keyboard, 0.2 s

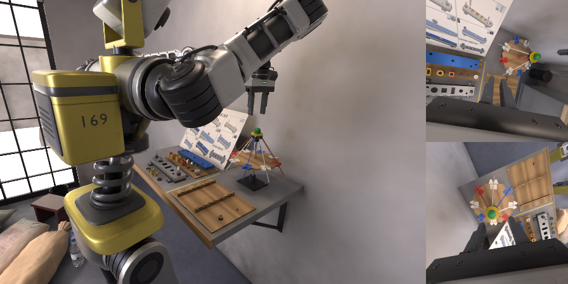R 171 141 787, 0 100 0, -87 0 -50, 50. L -10 135 885, 39 92 -8, 57 -31 -76, 14. Base. Camera 454, 1 32 95, 100 -3 0

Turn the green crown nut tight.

R> a7 r14 s5
